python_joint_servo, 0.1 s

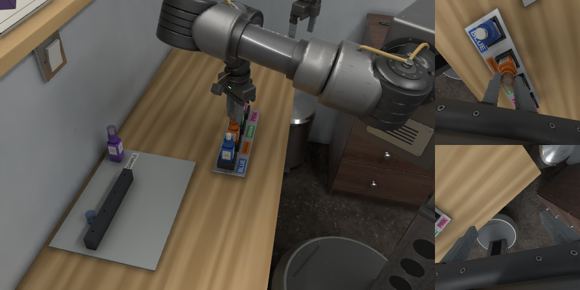R joints 107 33 -112 99 -76 12 155, 541 -265 204, 0 0 -100, 0 -100 0, 110. L joints 100 24 -114 113 -68 1 78, 466 172 133, 0 0 -100, 98 -17 0, 24. Torso joints 768. Base. Camera -69 847 815, 48 -55 -68, -73 -68 3
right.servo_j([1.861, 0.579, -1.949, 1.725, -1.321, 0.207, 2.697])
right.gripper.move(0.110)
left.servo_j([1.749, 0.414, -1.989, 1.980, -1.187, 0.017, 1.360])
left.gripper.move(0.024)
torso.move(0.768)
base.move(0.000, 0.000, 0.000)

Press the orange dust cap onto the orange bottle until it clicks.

left.servo_j([1.736, 0.412, -1.994, 1.973, -1.182, 0.003, 1.354])
left.gripper.move(0.014)
